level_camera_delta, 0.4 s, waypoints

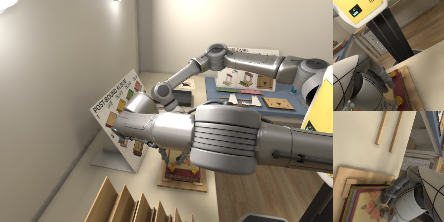R 100 547 667, 17 64 -75, 77 38 50, 7, tips 16 38 135, 25 60 135, 7 63 135, -11 44 71. L 41 510 515, 0 100 0, -100 0 -7, 24, tips 15 -31 134, 26 -71 135, 7 -71 135, -11 -43 71. Base. Camera 1411, 2 52 86, 100 -4 0

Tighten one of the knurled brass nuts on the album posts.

R500501500500500500503t500500500i502507502m500500501r500500501 L499508500500500500499t500500500i500500500m500500501r500500500 B500500500
